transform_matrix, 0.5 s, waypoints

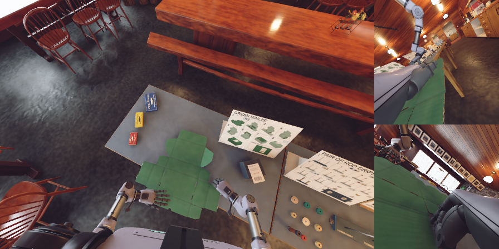R 180 -183 811, 28 39 -88, 54 70 48, 0, tips 21 44 80, 20 47 125, 5 43 74, -11 40 66, -27 38 59. L 29 192 784, -4 -37 -93, -2 93 -37, 29, tips 55 -104 74, 30 -143 97, 5 -153 101, -20 -144 97, -44 -123 85. Base. Head 8 68. Camera 216 8 1766, 36 5 -93, 14 -99 0
right matrix: -0.797 0.537 0.277 0.180 0.604 0.697 0.387 -0.183 0.014 0.476 -0.880 0.811; gripper: 0.000; thumb: 0.021 0.044 0.080; index: 0.020 0.047 0.125; middle: 0.005 0.043 0.074; ring: -0.011 0.040 0.066; little: -0.027 0.038 0.059
left matrix: -0.999 -0.021 -0.039 0.029 -0.005 0.929 -0.369 0.192 0.044 -0.369 -0.929 0.784; gripper: 0.029; thumb: 0.055 -0.104 0.074; index: 0.030 -0.143 0.097; middle: 0.005 -0.153 0.101; ring: -0.020 -0.144 0.097; little: -0.044 -0.123 0.085
base: 0.000 0.000 0.000
head: 0.140 1.194

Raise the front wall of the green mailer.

right matrix: -0.796 0.537 0.278 0.180 0.605 0.697 0.386 -0.184 0.013 0.475 -0.880 0.811; index: 0.020 0.049 0.125; middle: 0.005 0.043 0.075
left matrix: -0.970 0.111 -0.218 -0.073 0.158 0.965 -0.210 0.240 0.187 -0.238 -0.953 0.787; gripper: 0.030; index: 0.031 -0.143 0.097; middle: 0.005 -0.154 0.101; little: -0.044 -0.122 0.085
head: 0.137 1.194
